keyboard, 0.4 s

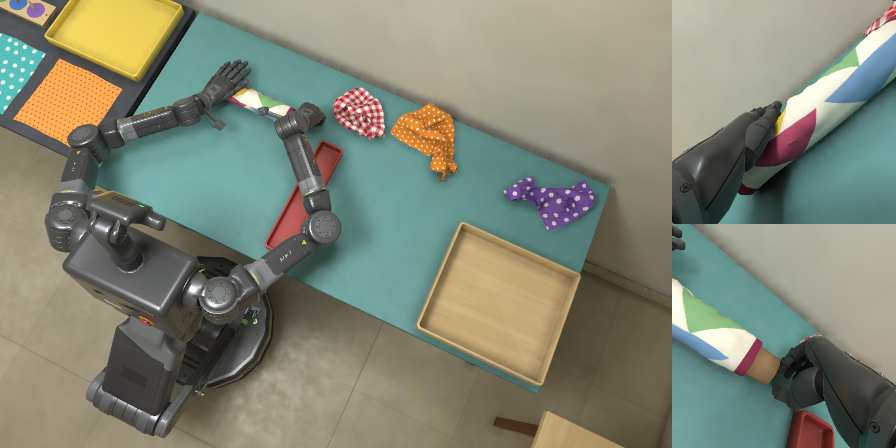R -82 1584 786, 0 100 0, 44 0 90, 18, tips 15 30 125, 22 63 126, 4 63 126, -12 64 122, -28 66 109. L -323 1632 924, 26 90 35, -52 44 -73, 27, tips 50 -105 75, 26 -141 100, 4 -153 102, -17 -145 97, -40 -123 85. Base. Camera 1626, 1 96 28, 100 -1 0

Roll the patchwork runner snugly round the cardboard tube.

R> r17 w2 z10 thumb 0 -4 0 index -1 4 0 middle 0 3 0 ring 0 3 0 little 0 4 0
